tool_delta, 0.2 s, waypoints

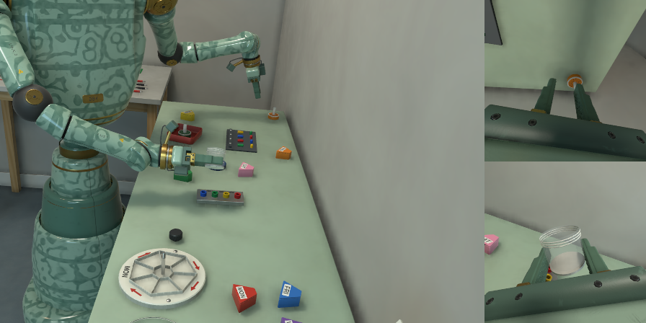R -6 568 1150, 100 2 3, 4 -57 -82, 51. L 121 570 1804, 29 95 13, 1 -14 99, 32. Base. Camera 688, 5 44 90, 99 -11 0

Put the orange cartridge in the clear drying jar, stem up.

R500500500500500500490 L450557545521502516500 B500500500
